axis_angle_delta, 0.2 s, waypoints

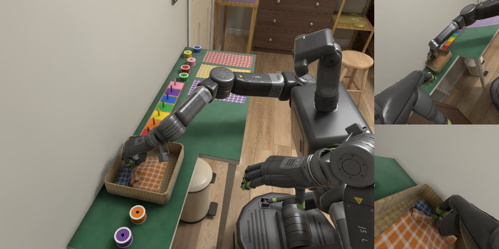R 695 110 858, 21 -3 -98, 97 12 20, 0, tips 15 45 122, 21 55 125, 5 52 124, -13 48 122, -28 50 109. L 286 336 1083, 0 0 -100, -86 52 0, 96, tips 15 12 123, 21 -106 124, 4 -106 125, -13 -107 122, -28 -104 102. Base. Camera 446 702 1598, 7 -74 -67, -100 -9 -1

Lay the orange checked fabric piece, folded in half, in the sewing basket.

right position: 0.2 -0.1 0.1; rotation: 0.16 0.84 -0.52 1.9; thumb: 0.3 1.5 -0.8; index: -0.1 -1.0 -0.5; middle: -0.1 -0.1 -0.2; ring: 0.0 0.8 0.0; little: -0.1 0.6 0.0
left position: 0.0 0.0 0.0
base: 0.0 0.0 0.0
